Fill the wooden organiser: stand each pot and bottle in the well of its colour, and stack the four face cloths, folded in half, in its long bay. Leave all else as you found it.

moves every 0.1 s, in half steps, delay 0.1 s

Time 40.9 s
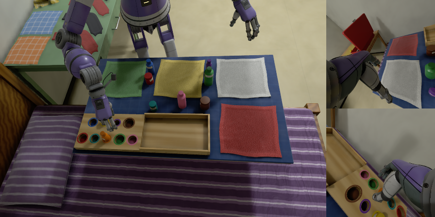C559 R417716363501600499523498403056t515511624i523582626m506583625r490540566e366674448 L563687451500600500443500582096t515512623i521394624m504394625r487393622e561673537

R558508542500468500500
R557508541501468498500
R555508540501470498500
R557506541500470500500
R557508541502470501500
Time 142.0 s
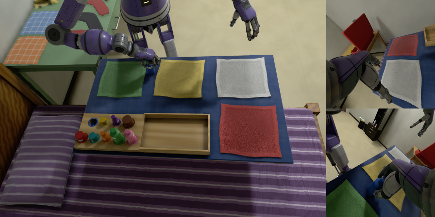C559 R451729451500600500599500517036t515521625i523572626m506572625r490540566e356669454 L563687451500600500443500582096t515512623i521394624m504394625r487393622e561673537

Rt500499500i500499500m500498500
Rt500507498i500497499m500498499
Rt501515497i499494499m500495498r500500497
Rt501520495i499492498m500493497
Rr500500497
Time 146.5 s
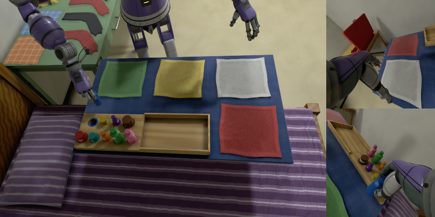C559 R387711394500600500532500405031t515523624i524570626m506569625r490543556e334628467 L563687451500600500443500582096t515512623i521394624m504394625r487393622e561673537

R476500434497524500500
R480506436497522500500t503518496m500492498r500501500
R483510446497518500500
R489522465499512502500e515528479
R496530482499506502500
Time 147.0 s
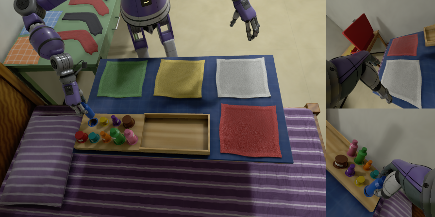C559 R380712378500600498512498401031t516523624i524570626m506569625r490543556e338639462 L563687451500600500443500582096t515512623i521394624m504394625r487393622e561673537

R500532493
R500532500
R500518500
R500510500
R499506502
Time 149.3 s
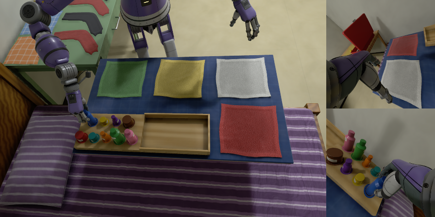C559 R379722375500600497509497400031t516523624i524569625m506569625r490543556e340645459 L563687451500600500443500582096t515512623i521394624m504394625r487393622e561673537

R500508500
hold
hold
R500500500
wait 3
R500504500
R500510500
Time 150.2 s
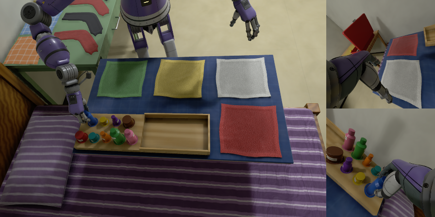C559 R379724375500600497509497400031t516523624i524569625m506569625r490543556e341646459 L563687451500600500443500582096t515512623i521394624m504394625r487393622e561673537

R500514500
R500512500
R500510500
R500508500
hold
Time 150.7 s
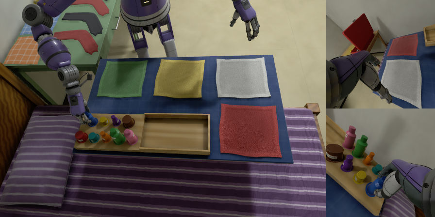C559 R379727375500600497509497400031t516523624i524569625m506569625r490543556e341648459 L563687451500600500443500582096t515512623i521394624m504394625r487393622e561673537

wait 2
Rt501509498i499495499m500496499
Rt501500500i500499500m500499500
Rt500499500i500501500m500501500
Rt500499500i500502500m500502500
Rt500499500i500502500m500503500
Rt500498500i500503500m500503500
R500500500t500492500i500508500m500509500r500498504
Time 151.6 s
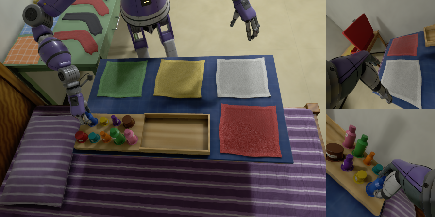C559 R379727375500600497509498400036t516521624i524572626m506571625r490543556e341648459 L563687451500600500443500582096t515512623i521394624m504394625r487393622e561673537

Rt499491500i500509500m500510500r500497506
Rr500497507
Rr500499505
Rr500500504
hold
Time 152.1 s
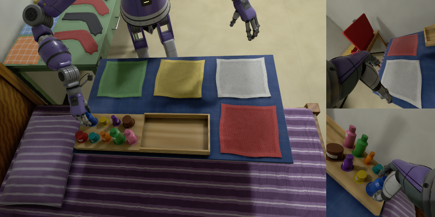C559 R379727375500600497509497400055t515512624i524581626m506582626r490540563e341648459 L563687451500600500443500582096t515512623i521394624m504394625r487393622e561673537

hold
hold
R500492500 L497502498t500495501i500505501m500506500r500506500
R500484500 L492504494500502500500t500489501i500511501m500511500r500511500
R500468500 L481506489500504500500t500489501i500512501m500512500r500512500
R500454500 L473508483500506500500t500488500i500512500m500512500r500512500
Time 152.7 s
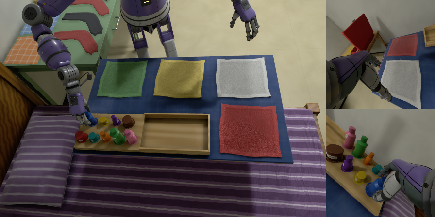C559 R379726375500600497509497400055t515511624i524581626m506582626r490540566e341647459 L562688450500600500443500582091t515506624i521401626m504400625r488399622e561673537

R502436501 L465512477500508500500t500488500i500511500m500512500r500512500
R506428502 L458516472500510500500t500488500i500511500m500512500r500512500
R522444511501498498500 L454516472500510500500t500488500i500511500m500512500r500511500
R542464518501496498500 L452516470500510500500i500503500m500502500r500505500
R558486525500494500500 L453516469499510502500t500501500i500501500m500501500
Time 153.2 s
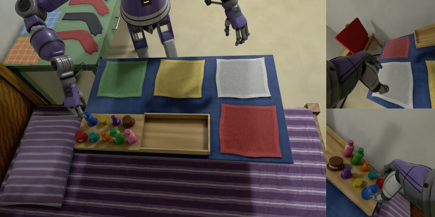C559 R382710376500600497509497400056t515511624i524581626m506582626r490540566e338639461 L552691444500600500449500586053t515488624i521419626m504419625r488419622e561674530

R571500531502492501500 L455518470499510502500t500499500i500502500m500502500r500502500
R575504537503492500500 L455516470500510500500t500492499i500507499m500504499
R577504536501492498500 L452516470500510500500t500499500i500502500m500502500
R576506535500492500500 L452516470499510502500t500495500i500503500m500502500
R576506535502492501500 L452518470499510502500t500502500i500498500m500500501
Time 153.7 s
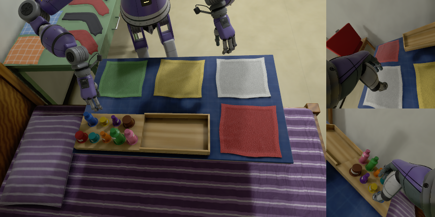C559 R400709385500600498516498401056t515511624i524581626m506582626r490540566e340644459 L539696436500600501458500591042t515481624i521425625m504423625r488422622e558680519

R577506536503492500500e525534476 L454518472500510500500
R576506535501492498500 L454520474500510500500
R575504532500492500500 L454522479500512500500
R577504533500492500500 L451524482500512500500t500501500
R574504534501492498500 L453526483499510502500
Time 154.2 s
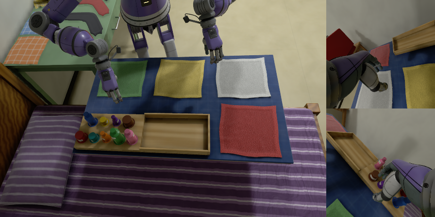C559 R424710395500600499524499403056t515511624i524581626m506582626r490540566e350657451 L524702428500600501468499595045t515483624i521423625m504423626r488422622e550686509

R576504535503492500500 L452526485499510502500
R570504533502492501500 L455526487500510500500
R568506532500492500500 L458526490500510500500
R559504528500494500500e543528482 L464520491497510500500
R551502525500494500500 L467518491499508502500
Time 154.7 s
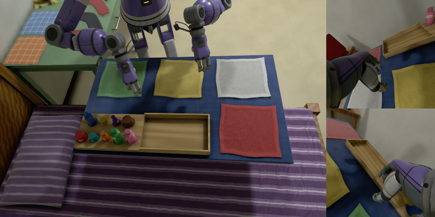C559 R443712404500600500531500405056t515511624i524581626m506582626r490540566e363668446 L512709424500600501478500597045t515483624i521423625m504423626r488422622e544690506

R540502516500496500500 L473514493500506500500
R531504515 L479512495500504500500
R520502510501498498500 L488508496
R511500505 L494504498500502500500
R505500504 L496502499
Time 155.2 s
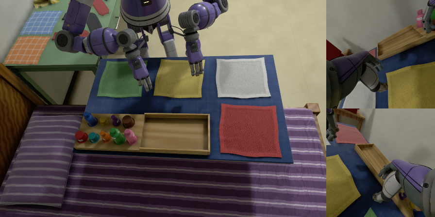C559 R452712408500600500534500406056t515511624i524581626m506582626r490540566e369672444 L506712423500600500482500598045t515483624i521423625m504423626r488422622e542691505

hold
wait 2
Rt500498501i499504501m500501500r500500501
Rt500491501i499512501m499507501r500498513
Rt500483500i498516500m499516501r498510539
Rt500481498i498519498m498521500r497547553
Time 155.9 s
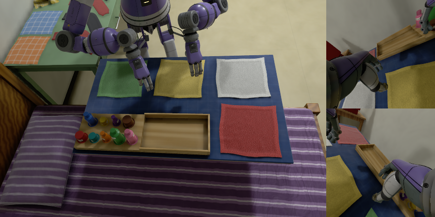C559 R453712409501600500534500406063t515508625i523587627m506584626r490539570e369672444 L506712423500600500482500598045t515483624i521423625m504423626r488422622e541692505

Rt500486498m498516499r496564539
Rr499547515
Rr501524500
Rr501510498
hold
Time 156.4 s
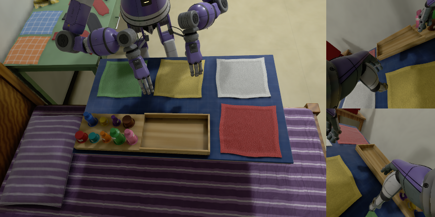C559 R453712409501600500534500406096t515488623i521606624m504606626r487600623e369672444 L506712423500600500482500598045t515483624i521423625m504423626r488422622e541692505

Rr500503499 B500501499
B501504496
B501509490
B502515482
B502521475
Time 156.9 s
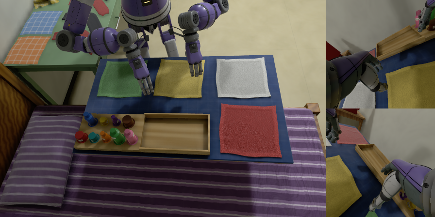C559 R453712409501600500533500405096t515488623i521606624m504606626r487607622e370672445 L506712422500600500484500599045t515483624i521423625m504423626r488422622e543692504

R503500500 B503526470
B504529466
B504532462
B505534459
B505535458
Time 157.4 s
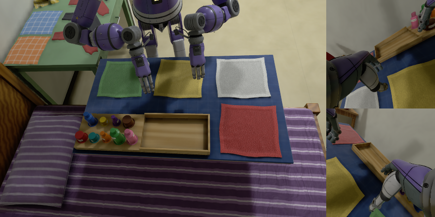C559 R455712411501600500521500402096t515488623i521606624m504606626r487607622e377672457 L509712418500600500496500600045t515483624i521423625m504423626r488422622e556692494

B505535459
B504533461
B504530465
B503525470
B503521474
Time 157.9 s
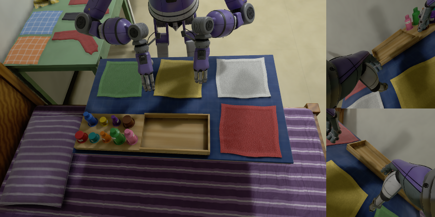C559 R458712413501600500506500400096t515488623i521606624m504606626r487607622e387672471 L513712412500600500511500599045t515483624i521423625m504423626r488422622e570692481

B502516480
B501512487
B500505495
hold
hold
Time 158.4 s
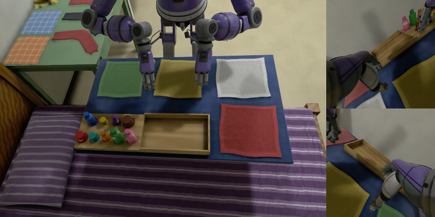C559 R459712414501600500500500400096t515488623i521606624m504606626r487607622e393672476 L514712409500600500517500599045t515483624i521423625m504423626r488422622e575692474

hold
hold
hold
hold
hold
